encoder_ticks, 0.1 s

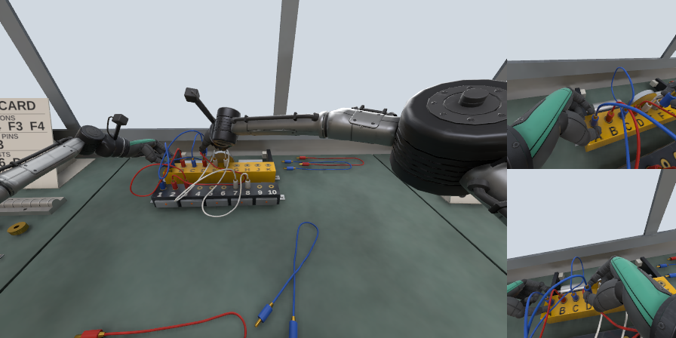R joints 117 6 -112 69 59 -42 126, 709 126 151, 29 63 -72, 91 -40 1, 3, tips 15 34 124, 16 59 126, 7 45 64, -10 43 57, -22 41 52. L joints 89 41 -75 45 121 -50 1, 738 263 77, -1 -68 -74, -100 1 1, 14, tips 15 -26 124, 15 -69 125, 6 -42 71, -10 -41 64, -22 -39 57. Torso joints 170. Base. Camera 192 -4 428, 81 -4 -58, -4 -100 1
3382,2116,777,2836,2724,1574,3484,3,15,34,124,16,59,126,7,45,64,-10,43,57,-22,41,52,3066,2514,1199,2555,3421,1476,2054,14,15,-26,124,15,-69,125,6,-42,71,-10,-41,64,-22,-39,57,170,0,0,2048

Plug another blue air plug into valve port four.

3402,2162,763,2954,2655,1591,3542,0,16,41,122,16,52,124,7,45,63,-10,43,57,-21,41,51,3102,2530,1167,2563,3441,1463,2065,14,15,-26,124,15,-68,125,6,-42,72,-10,-41,65,-22,-39,59,171,0,0,2048
